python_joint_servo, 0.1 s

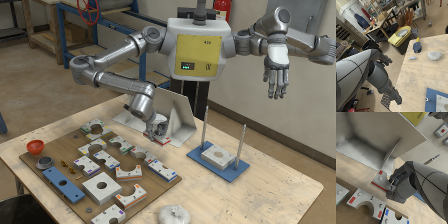R joints 58 62 -59 116 116 -80 -75, 479 -196 124, 0 -1 -100, -72 69 0, 25, tips 15 31 134, 25 71 135, 8 73 135, -11 46 60. L joints 85 64 -47 119 76 -99 70, 621 193 463, 0 0 -100, -100 0 0, 104, tips 9 10 133, 25 -112 135, 6 -113 135, -11 -113 131. Torso joints 673. Base. Camera 1613 -204 953, -85 4 -52, 2 100 6
right.servo_j([1.011, 1.080, -1.025, 2.026, 2.024, -1.401, -1.316])
right.gripper.move(0.025)
right.move_thumb(0.015, 0.031, 0.134)
right.move_index(0.025, 0.071, 0.135)
right.move_middle(0.008, 0.073, 0.135)
right.move_ring(-0.011, 0.046, 0.060)
left.servo_j([1.484, 1.114, -0.818, 2.083, 1.321, -1.723, 1.223])
left.gripper.move(0.104)
left.move_thumb(0.009, 0.010, 0.133)
left.move_index(0.025, -0.112, 0.135)
left.move_middle(0.006, -0.113, 0.135)
left.move_ring(-0.011, -0.113, 0.131)
torso.move(0.673)
base.move(0.000, 0.000, 0.000)

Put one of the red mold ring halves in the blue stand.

right.servo_j([1.073, 0.942, -1.058, 1.999, 1.980, -1.362, -1.205])
right.gripper.move(0.010)
right.move_thumb(0.016, 0.049, 0.129)
right.move_index(0.024, 0.062, 0.133)
right.move_middle(0.007, 0.062, 0.131)
left.servo_j([1.483, 1.115, -0.817, 2.084, 1.321, -1.722, 1.224])
